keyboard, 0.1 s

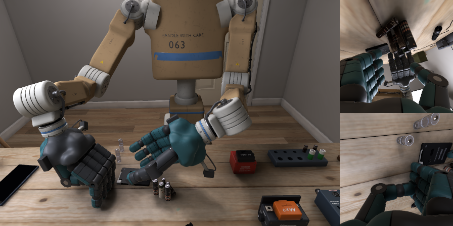R -237 447 401, 25 96 -13, 96 -26 -11, 0, tips 0 30 144, 43 49 183, 14 49 183, -14 49 183, -43 49 183. L -85 385 420, -86 49 -9, -7 -30 -95, 78, tips 0 54 180, 43 -50 184, 14 -50 184, -14 -50 184, -43 -50 184. Camera 461, -1 48 88, 100 3 0

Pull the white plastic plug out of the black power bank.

R> a1 r6 j1 index 0 4 0 middle 0 4 0 ring 0 4 0 little 0 4 0 L> z5
